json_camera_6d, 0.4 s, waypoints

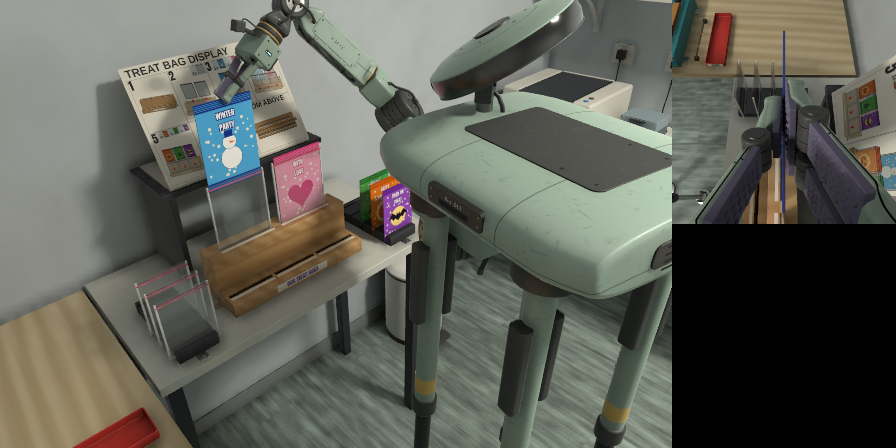R -238 -283 1165, -56 83 -6, -64 -38 67, 1. Base. Camera 862, -6 -85 -53
{"arm": {"position": [-0.238, -0.283, 1.165], "rotation": [-0.530, -0.412, -0.742, -0.639, -0.381, 0.668], "gripper": 0.001}, "base": [0.000, 0.000, 0.000]}

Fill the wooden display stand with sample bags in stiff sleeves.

{"arm": {"position": [-0.236, -0.224, 1.200], "rotation": [-0.535, -0.405, -0.741, -0.639, -0.379, 0.669], "gripper": 0.000}, "base": [0.000, 0.000, 0.000]}
